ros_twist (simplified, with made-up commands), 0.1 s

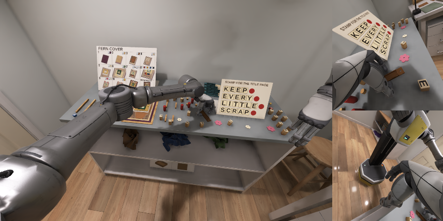R 497 -422 152, 0 0 -100, -71 71 0, 62, tips 12 12 134, 26 90 136, 7 90 135, -11 43 71. L 724 -134 9, -12 -8 -99, -46 89 -1, 21, tips 15 -24 122, 17 -77 124, 7 -47 80, -11 -44 71. Base. Head 8 41. Camera 140 9 536, 74 11 -66, 14 -99 0

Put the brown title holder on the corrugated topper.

right_twist: {linear: {x: 0.000, y: 0.000, z: 0.000}, angular: {x: 0.00, y: 0.00, z: 0.00}}
right_gripper: {position: 0.063}
right_thumb: {thumb_x: 0.000, thumb_y: 0.000, thumb_z: 0.000}
right_index: {index_x: 0.000, index_y: 0.000, index_z: 0.000}
right_middle: {middle_x: 0.000, middle_y: 0.000, middle_z: 0.000}
right_ring: {ring_x: 0.000, ring_y: 0.000, ring_z: 0.000}
left_twist: {linear: {x: 0.003, y: 0.003, z: -0.011}, angular: {x: 0.00, y: 0.00, z: 0.00}}
left_gripper: {position: 0.022}
left_thumb: {thumb_x: 0.000, thumb_y: 0.000, thumb_z: 0.000}
left_index: {index_x: 0.000, index_y: 0.000, index_z: 0.000}
left_middle: {middle_x: 0.000, middle_y: 0.000, middle_z: 0.000}
left_ring: {ring_x: 0.000, ring_y: 0.000, ring_z: 0.000}
cmd_vel: {linear: {x: 0.000, y: 0.000}, angular: {z: 0.00}}
head: {pan: 0.00, tilt: 0.00}
